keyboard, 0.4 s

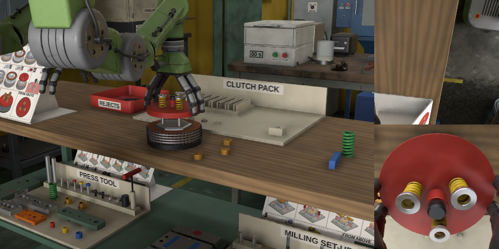R -40 303 1231, 0 100 -1, -84 0 54, 126, tips 19 -75 145, 18 76 145, -18 76 145, -18 -76 145. L -339 265 1328, 0 100 0, -48 0 -88, 126, tips 18 91 135, 18 -91 136, -18 -90 136, -18 91 136. Base. Camera 1302, 0 28 96, 100 2 0

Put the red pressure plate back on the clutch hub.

R> f10 w1 x6 L> x1
